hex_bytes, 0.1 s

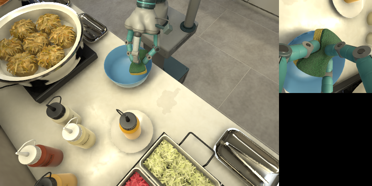R -28 505 373, -17 86 -49, -96 -26 -13, 20, tips 0 -23 179, 8 5 173, -20 17 178. Camera 658, -4 90 42, 100 5 0

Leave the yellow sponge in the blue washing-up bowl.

73C89E82D84D7C97C7FA7800800800800800800800800800
